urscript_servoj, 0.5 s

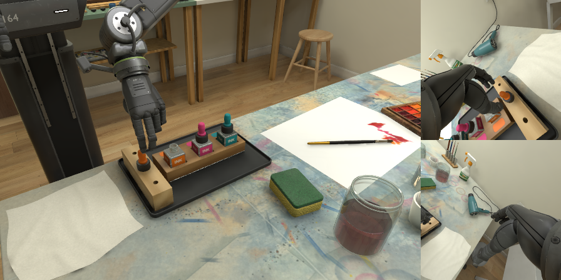R joints 127 38 -112 100 85 -68 63, 570 -142 347, 0 0 -100, 100 0 0, 81, tips 13 -10 103, 18 89 104, 3 90 105, -11 90 102, -24 88 86. L joints 97 24 -115 101 52 -56 82, 554 27 114, 0 1 -100, -98 21 0, 42, tips 13 -12 104, 20 -67 105, 5 -66 105, -8 -34 56, -18 -33 49. Torso joints 671. Base. Camera 1001 -169 442, -64 52 -57, 63 77 -1
servoj([2.2098, 0.6679, -1.9623, 1.7487, 1.4895, -1.1834, 1.0983]) # right
rq_move(0) # right
set_thumb([0.013, -0.010, 0.103]) # right
set_index([0.018, 0.089, 0.104]) # right
set_middle([0.003, 0.090, 0.105]) # right
set_ring([-0.011, 0.090, 0.102]) # right
set_little([-0.024, 0.088, 0.086]) # right
servoj([1.6931, 0.4216, -2.0069, 1.7600, 0.9065, -0.9732, 1.4380]) # left
rq_move(121) # left
set_thumb([0.013, -0.012, 0.104]) # left
set_index([0.020, -0.067, 0.105]) # left
set_middle([0.005, -0.066, 0.105]) # left
set_ring([-0.008, -0.034, 0.056]) # left
set_little([-0.018, -0.033, 0.049]) # left
set_torso([0.671])
set_base([0.000, 0.000, 0.0000])

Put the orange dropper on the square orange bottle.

servoj([1.6783, 0.4033, -2.0030, 1.7479, 0.8928, -0.9807, 1.4580]) # left
set_thumb([0.014, -0.012, 0.104]) # left
set_base([0.000, 0.000, -0.0002])
